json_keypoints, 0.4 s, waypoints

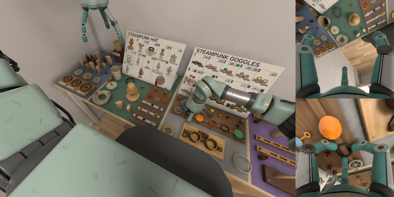R 475 -49 816, 0 0 -100, -53 85 0, 39, tips 0 -29 133, 23 13 133, -24 14 132. L 451 419 1183, 0 0 -100, 0 -100 0, 142, tips 0 82 147, 71 -41 147, -71 -41 147. Base. Head 26 53. Camera 92 35 1385, 53 27 -80, 45 -90 0
{"right": {"points": [475.2, -48.9, 935.9, 491.3, -74.0, 815.9, 459.7, -23.8, 815.8], "thumb": [0.0, -28.8, 133.5], "index": [22.8, 13.2, 132.7], "middle": [-24.1, 13.9, 132.5]}, "left": {"points": [450.9, 419.3, 1303.4, 450.7, 338.0, 1183.6, 450.7, 500.1, 1183.2], "thumb": [0.0, 82.0, 146.6], "index": [71.1, -41.0, 146.5], "middle": [-71.1, -41.1, 146.5]}, "base": [0.0, 0.0, 0.000], "head": [0.462, 0.930]}

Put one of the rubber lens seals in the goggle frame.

{"right": {"points": [461.5, -67.0, 985.9, 473.3, -84.7, 865.9, 450.8, -48.9, 865.8], "thumb": [0.0, -22.2, 130.8], "index": [17.9, 10.4, 130.2], "middle": [-18.4, 10.6, 129.4]}, "left": {"points": [451.5, 419.4, 1302.9, 451.4, 338.2, 1183.0, 451.3, 500.3, 1182.9]}, "base": [0.1, 0.1, 0.001]}
